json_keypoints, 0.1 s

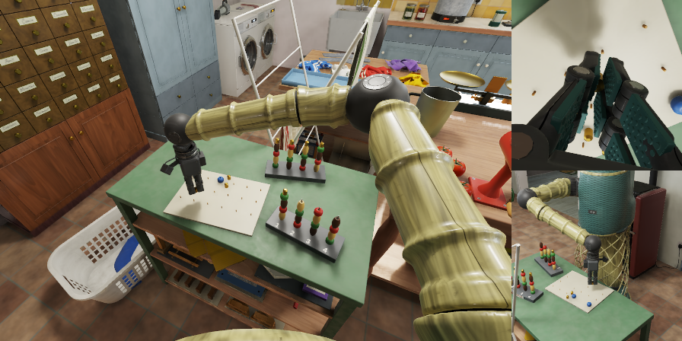R 707 206 78, 1 0 -100, 91 42 1, 7. Base. Head 0 43. Camera 134 1 681, 74 0 -68, 0 -100 0
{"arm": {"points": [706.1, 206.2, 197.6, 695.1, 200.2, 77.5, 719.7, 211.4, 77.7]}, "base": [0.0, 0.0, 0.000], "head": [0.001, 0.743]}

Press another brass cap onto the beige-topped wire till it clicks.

{"arm": {"points": [695.4, 169.0, 231.4, 686.6, 164.0, 111.4, 704.7, 173.4, 111.4]}, "base": [-0.2, 0.0, 0.000]}
